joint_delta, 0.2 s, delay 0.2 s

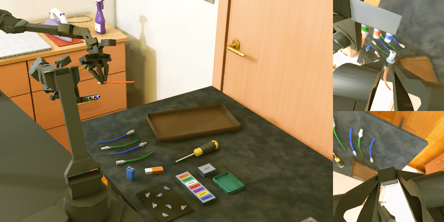R joints 77 24 81 -37 76 58, 281 -36 965, 58 -10 -81, -37 85 -37, 27. L joints 46 34 59 35 62 -33, 410 -35 1005, -6 -67 -74, 92 26 -31, 13. Camera -416 -1369 1751, 57 66 -49, 76 -65 2

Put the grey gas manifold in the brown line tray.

R500500500500500500490 L546528479506442511490
